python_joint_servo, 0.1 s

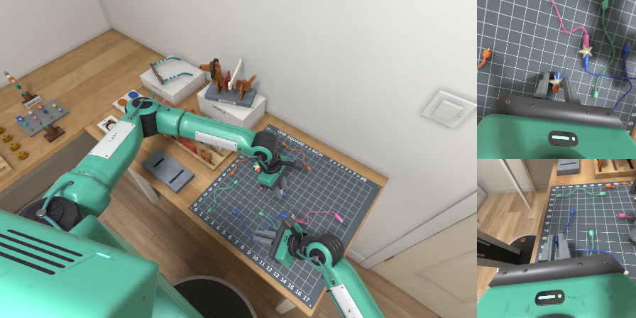R joints 39 42 -59 123 -90 58 -43, 393 -14 859, -18 79 -58, 97 23 0, 9. L joints 75 32 -88 100 -97 63 -19, 571 23 834, 3 -40 -92, -100 -7 0, 30. Torso joints 590. Base. Camera 183 -135 1637, 41 37 -83, 63 -77 -3
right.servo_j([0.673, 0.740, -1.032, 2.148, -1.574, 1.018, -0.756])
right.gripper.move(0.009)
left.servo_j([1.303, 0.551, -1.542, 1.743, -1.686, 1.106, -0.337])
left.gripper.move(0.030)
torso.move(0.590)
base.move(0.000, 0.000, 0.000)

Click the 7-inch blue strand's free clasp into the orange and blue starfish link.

right.servo_j([0.729, 0.755, -0.977, 2.143, -1.568, 1.016, -0.645])
right.gripper.move(0.000)
left.servo_j([1.308, 0.529, -1.534, 1.704, -1.635, 1.128, -0.455])
left.gripper.move(0.000)
